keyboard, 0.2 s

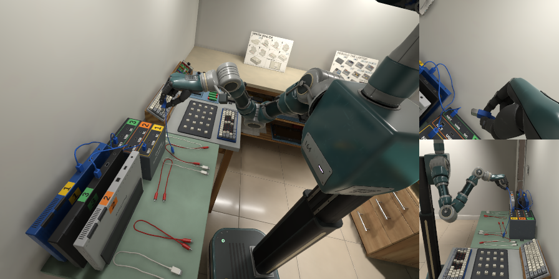R -87 371 551, -55 83 -1, -83 -55 -14, 0, tips 15 37 124, 16 57 126, 6 45 62, -10 43 56, -22 42 51. Base. Camera 716, 11 68 73, 99 -16 0

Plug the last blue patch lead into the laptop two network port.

> a17 f12 s25 i5 e5 j1 thumb -1 -6 3 index -2 6 3
